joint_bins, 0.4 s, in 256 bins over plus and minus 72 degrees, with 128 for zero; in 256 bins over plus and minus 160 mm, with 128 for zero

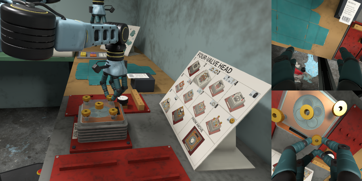R joints 59 74 -67 114 -100 87 111, 420 -327 917, 0 0 -100, -30 95 0, 19, tips 19 -18 130, 19 18 131, -19 6 130, -19 -3 130. L joints 104 32 -90 83 -79 99 -37, 518 134 1090, 0 0 -100, 0 -100 0, 112, tips 19 66 131, 19 -66 131, -19 -66 131, -19 66 131. Torso joints 712. Base. Camera 155 -934 1213, 47 80 -38, 87 -48 7

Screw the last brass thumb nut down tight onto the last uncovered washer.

132 129 123 128 128 127 141 10 128 128 128 128 128 128 128 128 128 128 128 128 128 128 128 128 128 128 128 255 128 128 128 128 128 128 128 128 128 128 128 128 128 128 128 128
